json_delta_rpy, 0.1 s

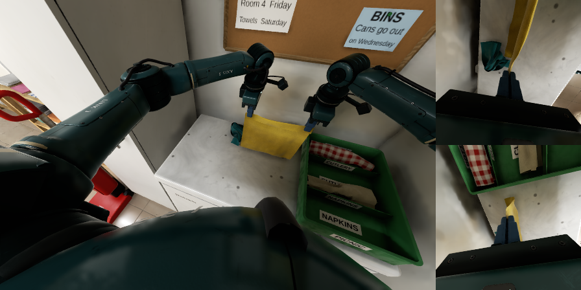R 576 -156 228, 17 -2 -99, -98 9 -17, 2. L 599 52 223, 16 -2 -99, -98 8 -16, 2. Base. Camera 104 24 585, 62 20 -75, 31 -95 0

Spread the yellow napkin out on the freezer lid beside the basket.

{"right": {"position": {"x": -8.8, "y": 1.4, "z": -6.9}, "rotation": {"roll": 0.0, "pitch": 0.4, "yaw": 0.0}, "grip": 0.05}, "left": {"position": {"x": -9.3, "y": 1.0, "z": -7.3}, "rotation": {"roll": 0.1, "pitch": 0.4, "yaw": 0.0}, "grip": 0.04}}
